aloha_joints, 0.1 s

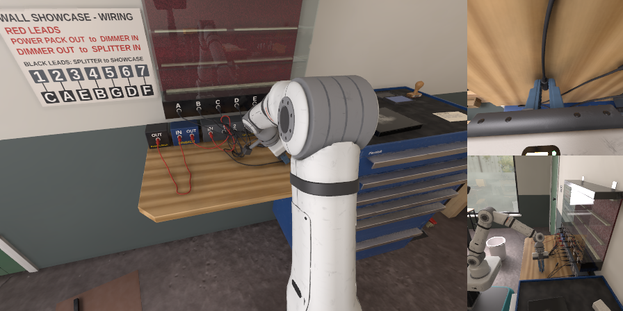R joints -1 21 102 -42 57 101, 599 -118 16, 13 -56 -82, 98 22 0, 12. Torso joints 283. Base. Camera 10 140 480, 80 -9 -59, -11 -99 0
[-0.013, 0.363, 1.772, -0.731, 1.001, 1.770, 0.11, 0.283, 0.000, 0.000, 0.000]

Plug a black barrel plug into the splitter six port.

[-0.006, 0.356, 1.760, -0.718, 1.013, 1.747, 0.00, 0.283, 0.000, 0.000, 0.000]
